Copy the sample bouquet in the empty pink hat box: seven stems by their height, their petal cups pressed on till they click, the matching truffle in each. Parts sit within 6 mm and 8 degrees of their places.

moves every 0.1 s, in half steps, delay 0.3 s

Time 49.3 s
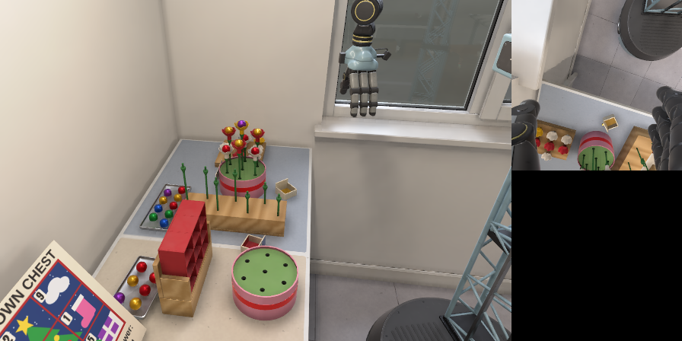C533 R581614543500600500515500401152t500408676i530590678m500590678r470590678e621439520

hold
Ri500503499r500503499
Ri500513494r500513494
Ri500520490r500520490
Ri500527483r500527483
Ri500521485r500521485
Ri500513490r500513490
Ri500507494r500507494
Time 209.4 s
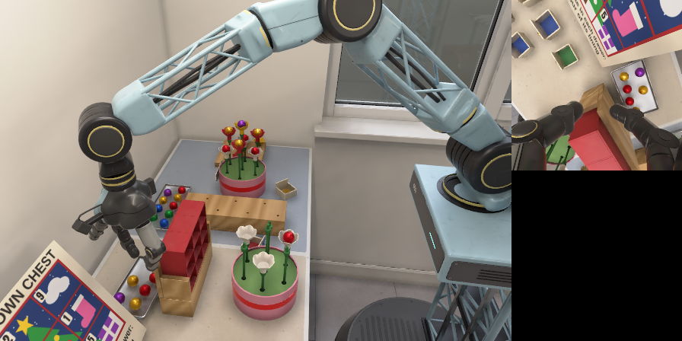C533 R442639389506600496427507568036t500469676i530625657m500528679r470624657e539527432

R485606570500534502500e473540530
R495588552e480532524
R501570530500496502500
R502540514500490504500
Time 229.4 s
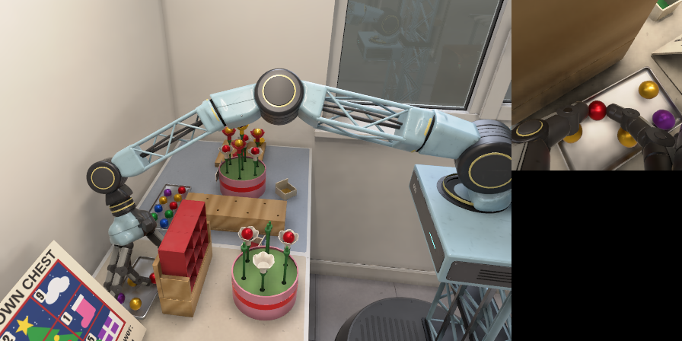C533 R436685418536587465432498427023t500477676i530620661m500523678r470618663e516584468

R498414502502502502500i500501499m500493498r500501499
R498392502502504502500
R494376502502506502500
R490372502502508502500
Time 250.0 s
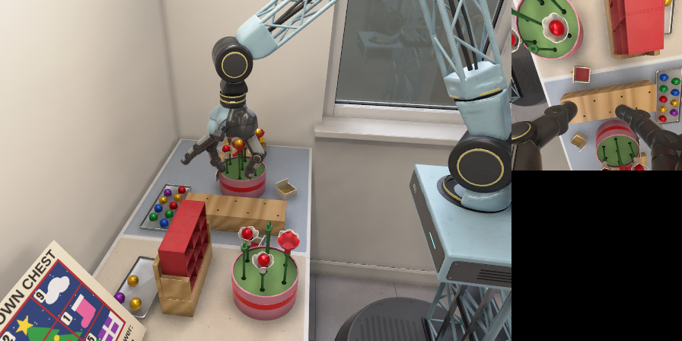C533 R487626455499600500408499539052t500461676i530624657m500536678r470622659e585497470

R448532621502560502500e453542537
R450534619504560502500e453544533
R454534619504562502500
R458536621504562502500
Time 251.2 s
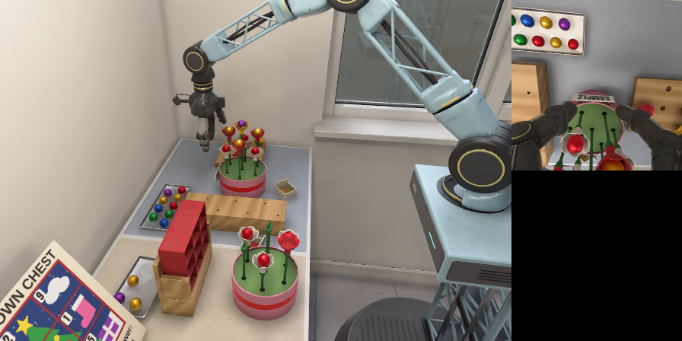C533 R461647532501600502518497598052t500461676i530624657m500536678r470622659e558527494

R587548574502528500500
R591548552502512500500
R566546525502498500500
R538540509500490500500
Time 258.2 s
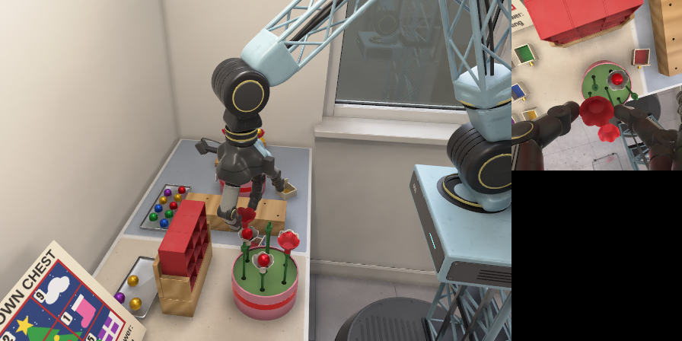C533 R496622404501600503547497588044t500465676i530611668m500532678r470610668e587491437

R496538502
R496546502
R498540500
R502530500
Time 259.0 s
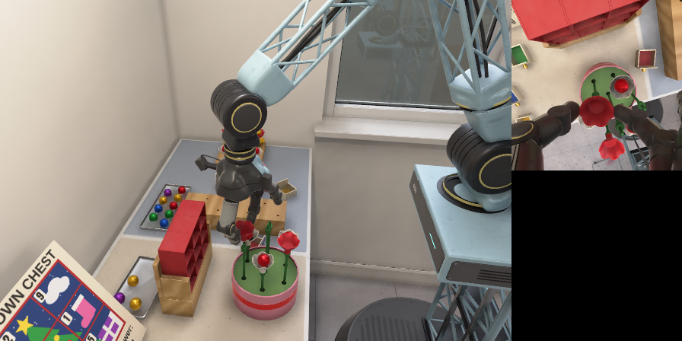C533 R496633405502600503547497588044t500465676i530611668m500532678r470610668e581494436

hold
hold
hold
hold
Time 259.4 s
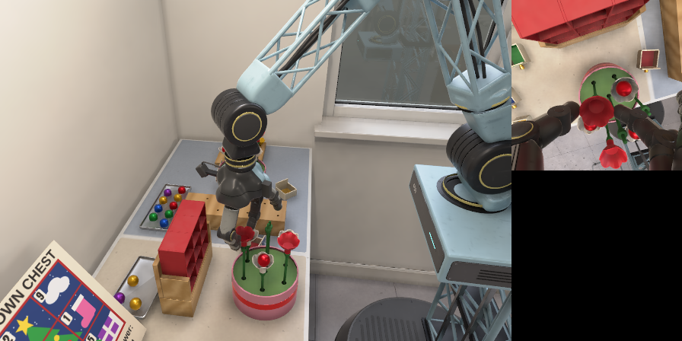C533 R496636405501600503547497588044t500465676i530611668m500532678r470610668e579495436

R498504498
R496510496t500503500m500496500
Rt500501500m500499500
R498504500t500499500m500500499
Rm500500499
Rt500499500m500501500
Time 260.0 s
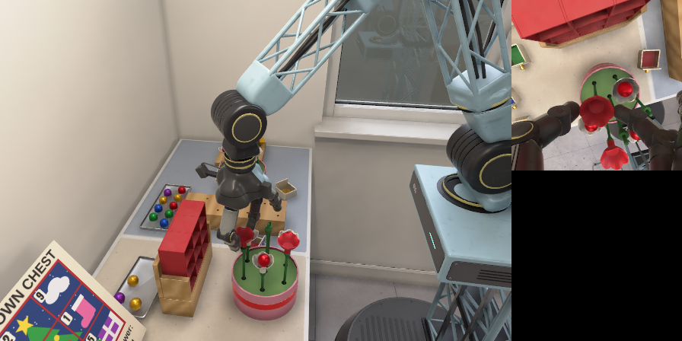C533 R495637404501600503547497588045t500465676i530611668m500533678r470610668e578496436

Rt500499500
Rt500497500m500502500
Rt500498500
Ri500502498r500503498
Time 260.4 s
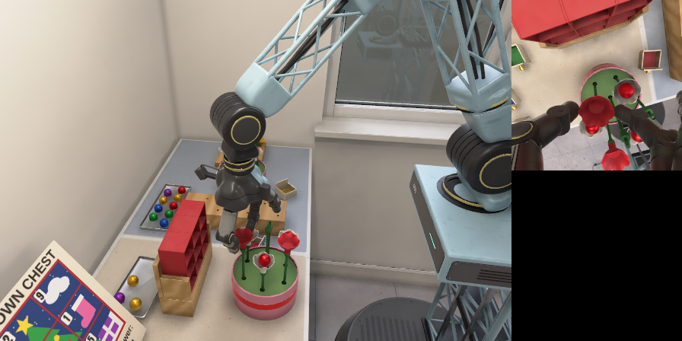C533 R495638404501600503547497588047t500464676i530611668m500534678r470610668e578496436

Ri500508494m500501500r500508494
Ri500511492r500510493
Ri500510493r500509494
Ri500506495r500507495
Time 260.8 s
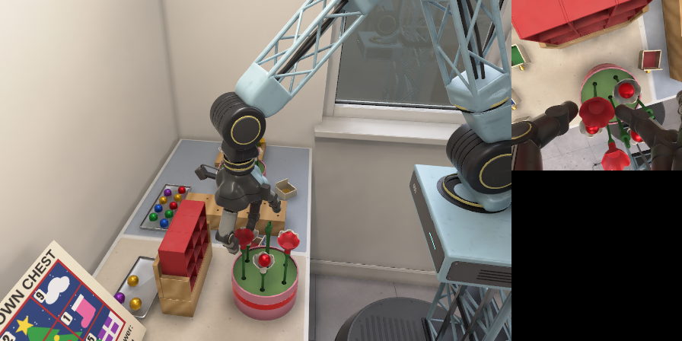C533 R495637404501600503547497588051t500462676i530611668m500536678r470611667e578496436

hold
Ri500503498r500502498
Ri500504496
Ri500502498
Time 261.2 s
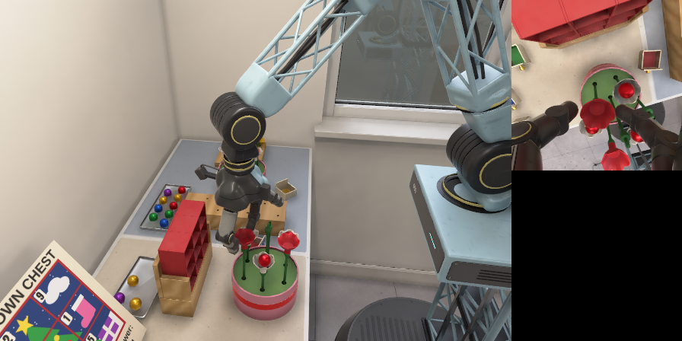C533 R495637404501600503547497588051t500462676i530622659m500536678r470623658e578496436

R502500500i500501499r500503497
hold
hold
hold
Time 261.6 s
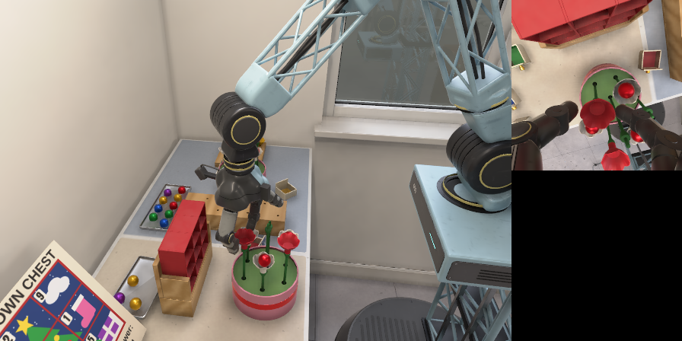C533 R495637404501600503547497588051t500462676i530625657m500536678r470622659e578496436

R504486500
R508474502
R512468508
R514474518
R517486532498500500500
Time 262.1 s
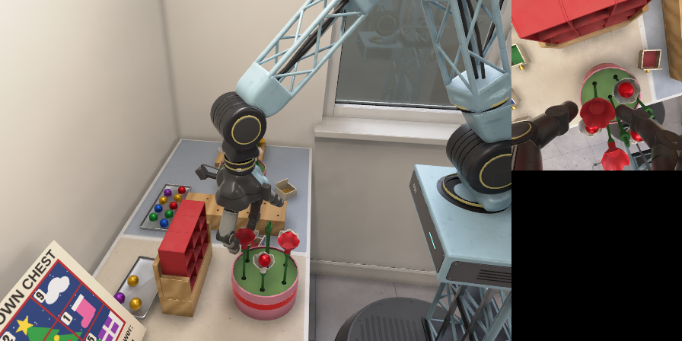C533 R495637404501600503547497588051t500462676i530624657m500536678r470622659e579495436

R521500540496500502500e524490522
R519514536
R514524524
R506528510
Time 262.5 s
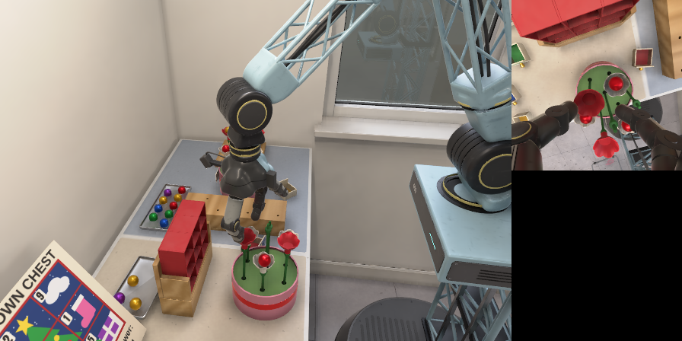C533 R498632408501600502547497588051t500462676i530624657m500536678r470622659e585493437

R502526504
R500522502
R500520500
R502520500
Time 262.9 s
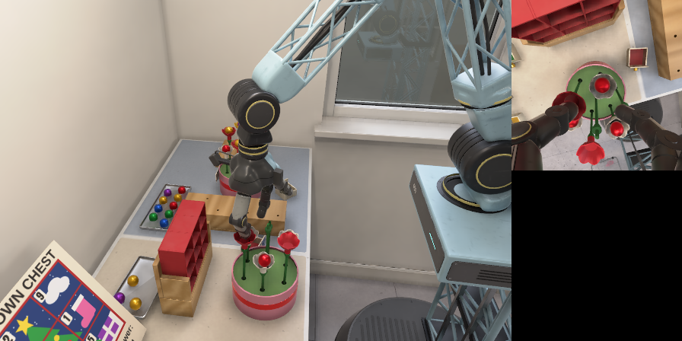C533 R501636413500600501547499588051t500462676i530624657m500536678r470622659e586492440

R502522502t500498501
R502520502t500497501
hold
R502520500504500496500t500496502
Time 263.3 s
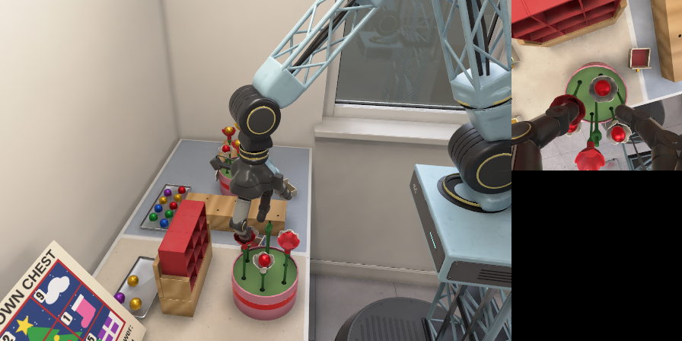C533 R501638413499600500547500588049t500463675i530624657m500536678r470622659e584493440

hold
R502518502
Rt500495503
R502504502
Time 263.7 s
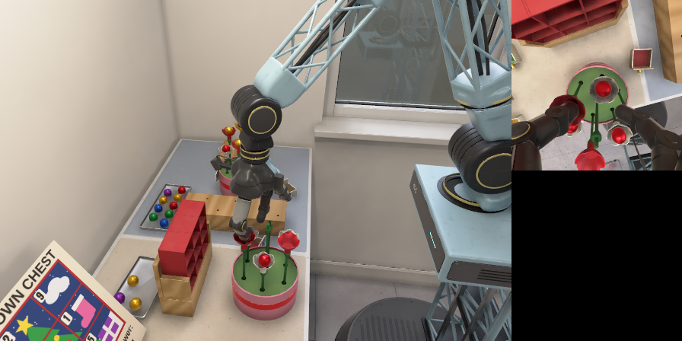C533 R501639413498600499547502588050t500463674i530624657m500536678r470622659e584493441

R502480500
R502450502
R502420506504504498500t500501500
R507416530502498498500t500503499
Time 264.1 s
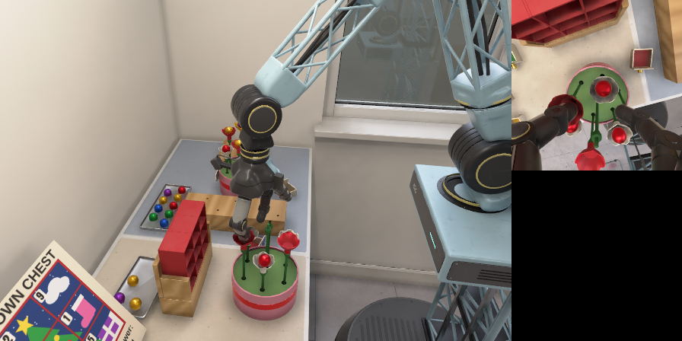C533 R501638413498600498547502588053t500460676i530624657m500536678r470622659e585493441

R513430566500486498500
R516446600500472496500t500502499
R518460622500462496500
R518472630500456496500
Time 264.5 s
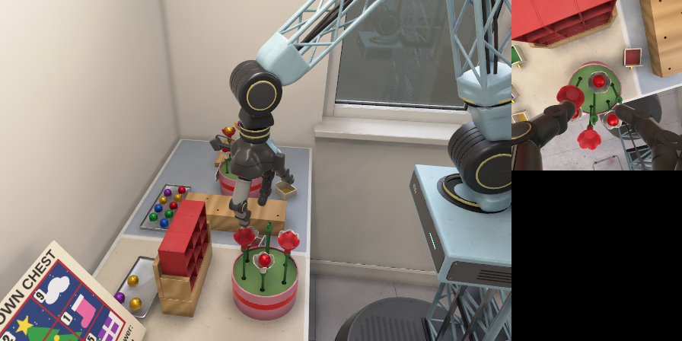C533 R502625416500600501547500588054t500459677i530624657m500536678r470622659e594489440

R518482634500454496500
R518488636500456496500
R514496634500456496500e501502536
R512500634502456494500e493504540
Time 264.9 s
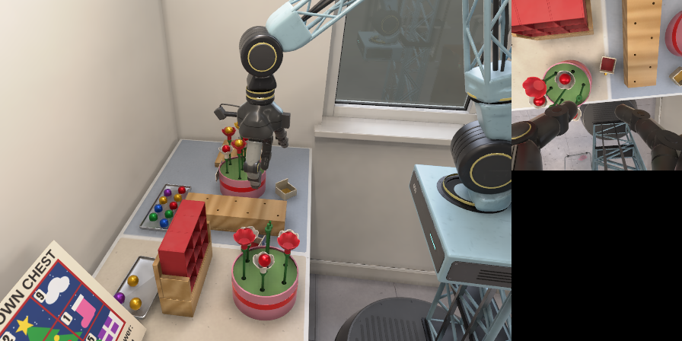C533 R505616439501600501523499597052t500461676i530624657m500536678r470623659e603486445

R512504636502456496500
R510510634502456496500
R508514634504456498500
R504518636504456498500
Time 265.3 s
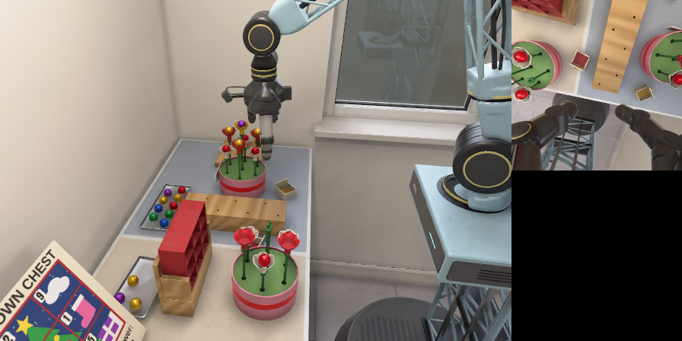C533 R508614468504600501491499600052t500461676i530624657m500536678r470623659e604486452

R502522634504458498500
R500526634504458498500
R498530634504458498500e473528568
R496532632504458498500e473532574
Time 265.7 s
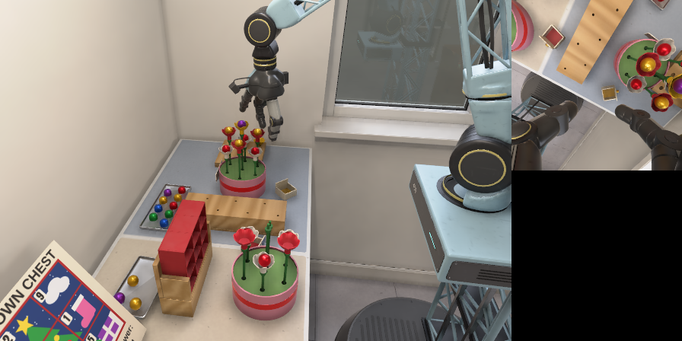C533 R510617496505600503459499591052t500461676i530624657m500536678r470623659e600489461

R492538630504458498500e473536576
R486542628504458498500
R484546626504456500500
R480550624506454500500
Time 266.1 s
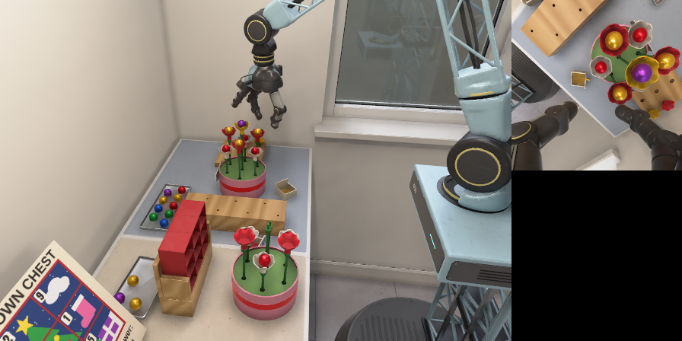C533 R509623524506600506433499575052t500461676i530624657m500536678r470623659e595495475

R478554622506452500500
R472560618506452500500
R468564615506450502500e480570590
R462570611506444502500
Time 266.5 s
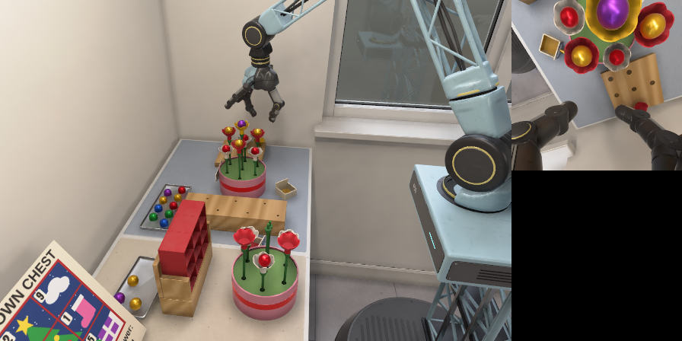C533 R506632551504599510413499549052t500461676i530624657m500536678r470623659e588504492

R458574605506440502500
R452580593506434504500
R451582581506428504500
R459574561506432504500
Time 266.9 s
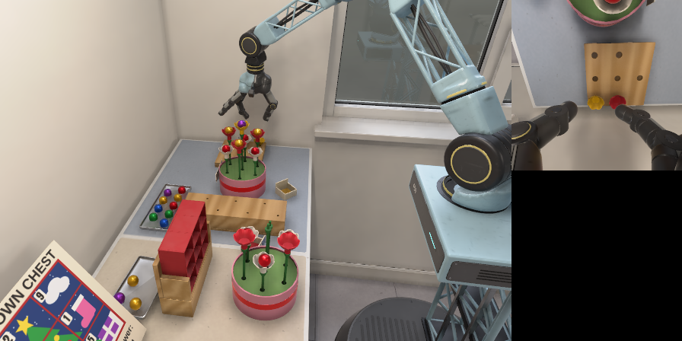C533 R500645576501599513401499514052t500461676i530624657m500536678r470623659e584519511

R469562535506444504500
R482538516504464504500
R490516502502484504500
hold
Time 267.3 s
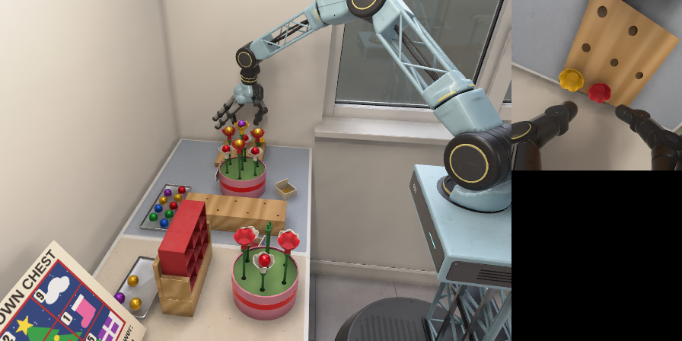C533 R491661593493599514406498466052t500461676i530624657m500536678r470623659e581538528

R498500498502500502500
R498500498
hold
R502508498
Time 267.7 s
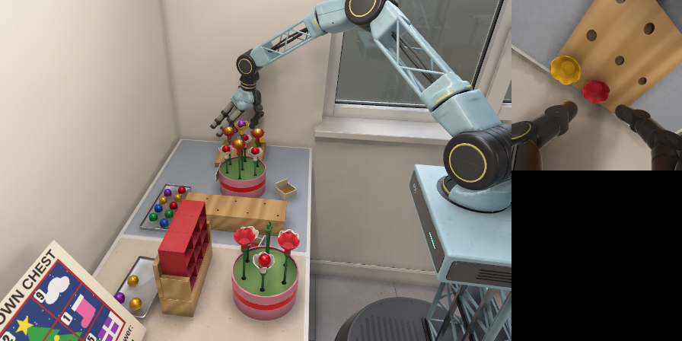C533 R489666596489598514413497451052t500461676i530624657m500536678r470623659e582543531

R502524498
R502540498498500500500
R500548498
R502544500500500502500
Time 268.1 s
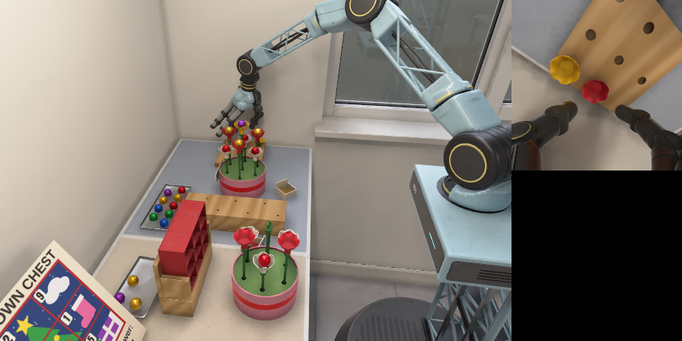C533 R489667595489598514413497451052t500461676i530624657m500536678r470623659e582542531

R500536498
R500524498
R500512498
R500502500
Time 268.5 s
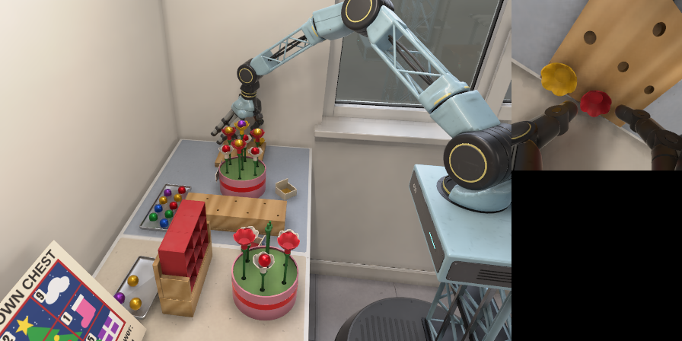C533 R489676595488598513413497451052t500461676i530624657m500536678r470623659e581547533

hold
hold
Rt500504500m500497500r500502498
Rt500505500m500496500
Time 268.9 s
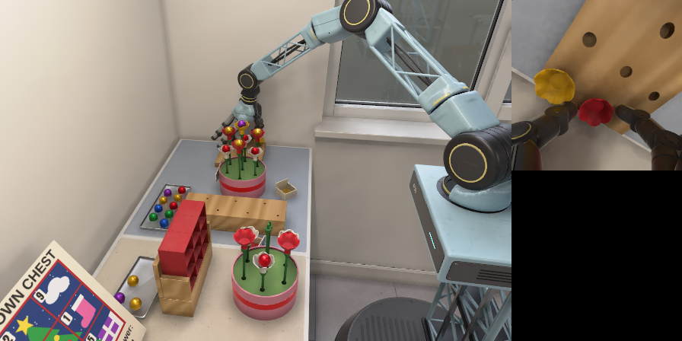C533 R489679595488598514413496451052t500461676i530624657m500536678r470623659e580548534

Rt500505500m500496500
Rt500505500m500496500
Rt500503499i500498502m500496499r500502498
Ri500493506m500495499r500499501
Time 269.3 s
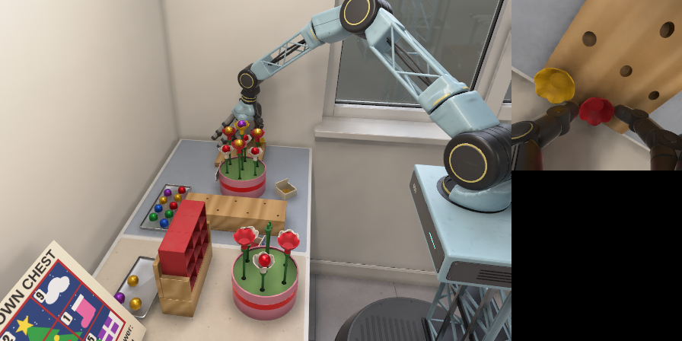C533 R489679595488598514413496451046t500464676i530624657m500534678r470622660e580548534

R500486500t500503499i500493506m500494499r500498502
R500460500i500493505r500497502e514484498
R502428490500502500500i500494504
R508404474500506500500i500494504r500498502
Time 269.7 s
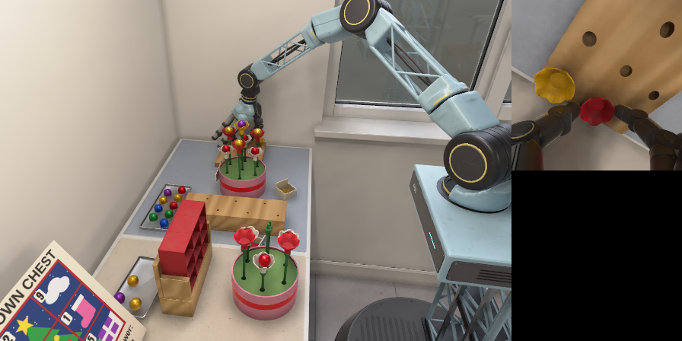C533 R489679595488598514413496451045t500465676i530620661m500533678r470620661e580548534

R513388452500512500500r500495504
R517386432498520500500
R519392420498526498500i500498501r500498501
R522400410498528498500
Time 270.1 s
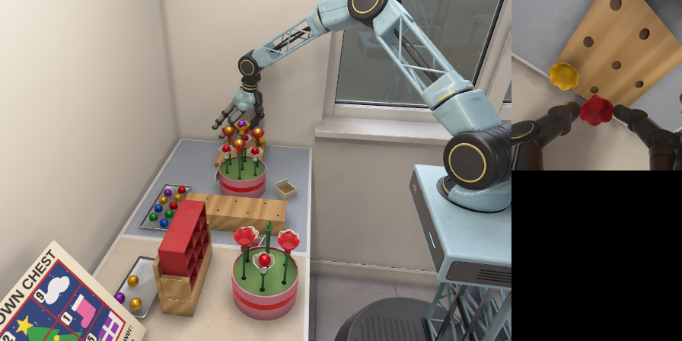C533 R490663592488598514412496453044t500466676i530613666m500533678r470617663e584540530

R524406402498530498500r500499500
R526412396498532498500r500497502e526418414
R526420390498532498500e526426412
R526430386498530498500e526434408
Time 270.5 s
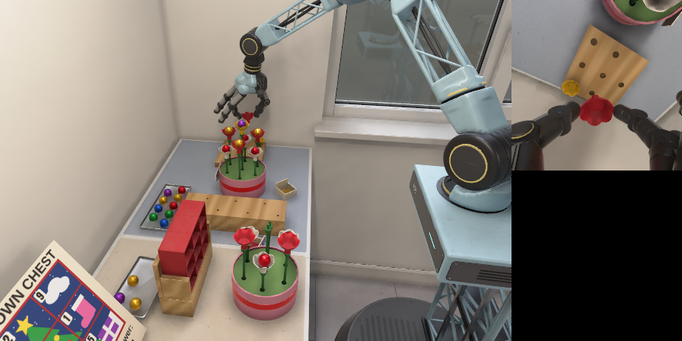C533 R494641575490598516405496470044t500466676i530610667m500533678r470613666e588520515

R524438380498530498500e524442408
R522444376498530498500e526448410
R522450374498530498500e526454414
R522458370498528498500
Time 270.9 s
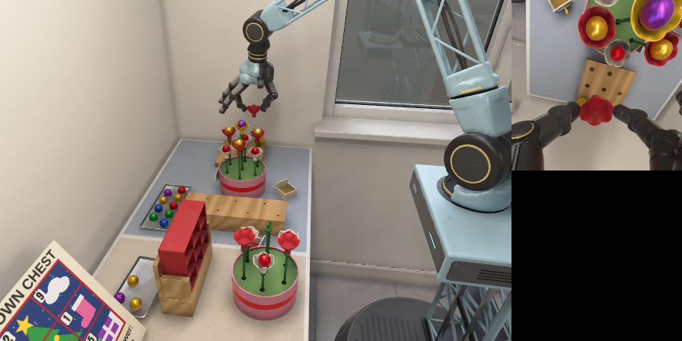C533 R500625552494598518400495492044t500466676i530610667m500533678r470610668e594504495

R518464368498526498500
R516472366498526498500
R516478366498526498500
R514482364498526498500
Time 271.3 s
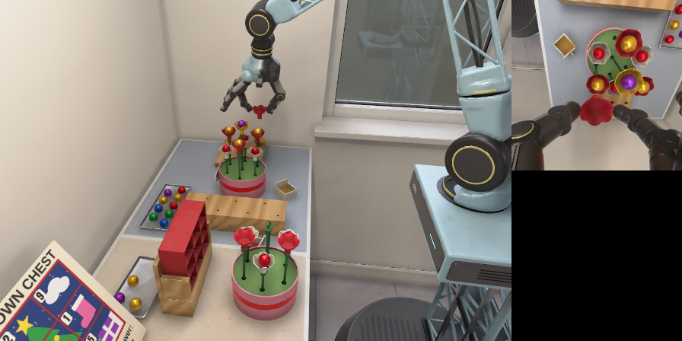C533 R505615525498598519401495513044t500466676i530610667m500533678r470610668e600493476

R513486362498524498500
R511492362498522498500
R508496364498522498500
R506500364498520498500
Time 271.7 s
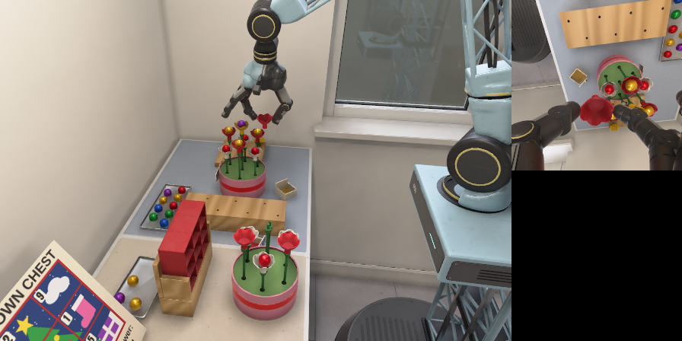C533 R508610497501598518405495531044t500466676i530610667m500533678r470610668e605488461

R505504362498520498500
R505508362498518500500e492500482
R500512364498518500500
R500516366498516500500
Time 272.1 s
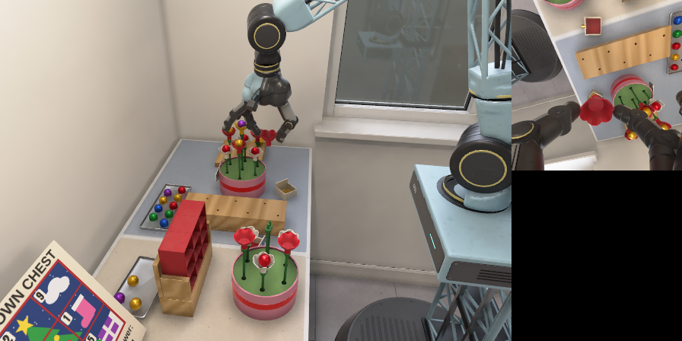C533 R510610469505598518411496545044t500466676i530610667m500533678r470610668e608486451

R496524370498514500500
R496530378498512500500
R496534404
R497538440
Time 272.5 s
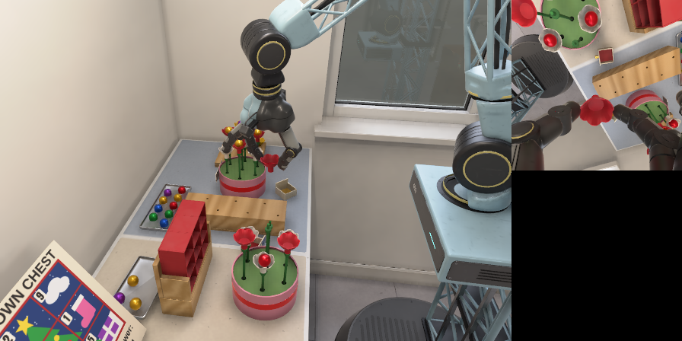C533 R511613440506598517417496556044t500466676i530610667m500533678r470610668e605486447

R499532472
hold
hold
hold
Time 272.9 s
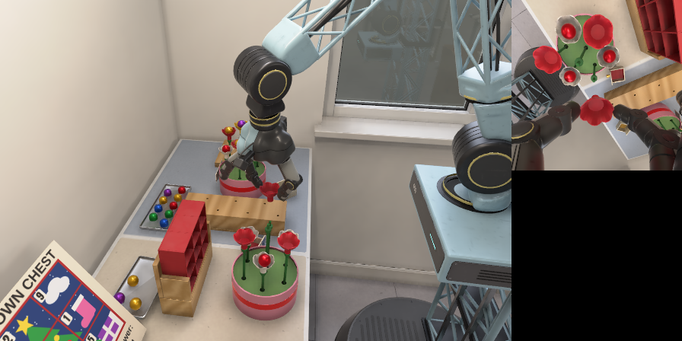C533 R510620423507598517420496559044t500466676i530610667m500533678r470610668e596488445

hold
R502522500
R502542502
R500550502
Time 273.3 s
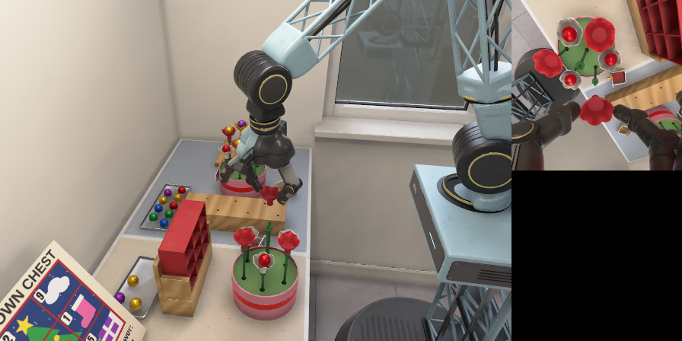C533 R510621422507598516420496559044t500466676i530610667m500533678r470610668e595489445

R500542500
R502532500
R502526500e482508510
R500524500
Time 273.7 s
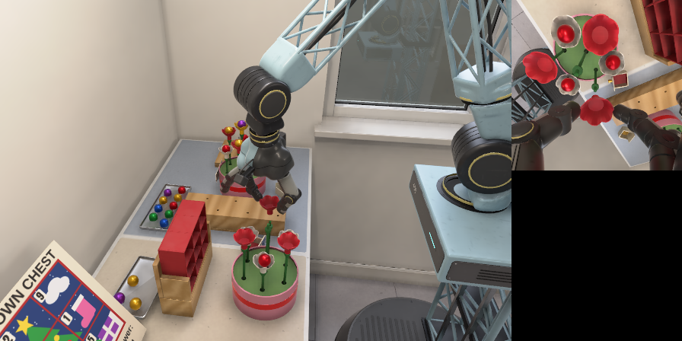C533 R510629423507598516420496559044t500466676i530610667m500533678r470610668e591490446

R500522500
R500514500
hold
hold
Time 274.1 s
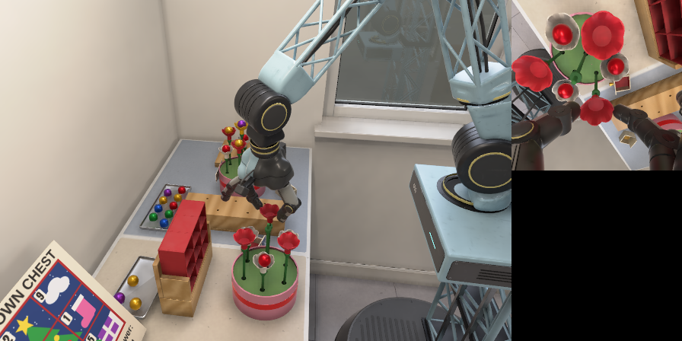C533 R510635423507598516420496559044t500466676i530610667m500533678r470610668e587492448

hold
R498504500
R496508500t500502500m500496499
R496508500t500501500m500499500
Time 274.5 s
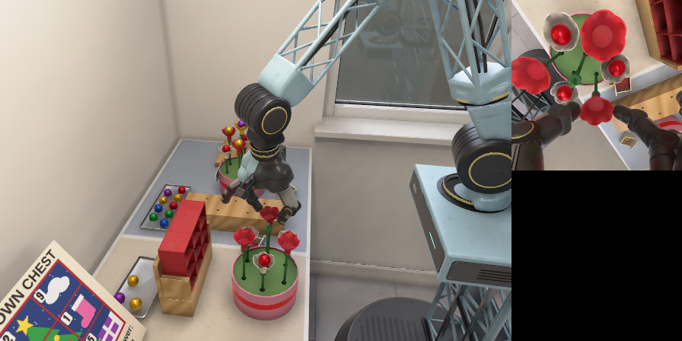C533 R510636422507598516420496559044t500466676i530610667m500533678r470610668e586492448

Rt500499500m500501500
hold
Rt500499500m500501500
Rt500499500m500501500
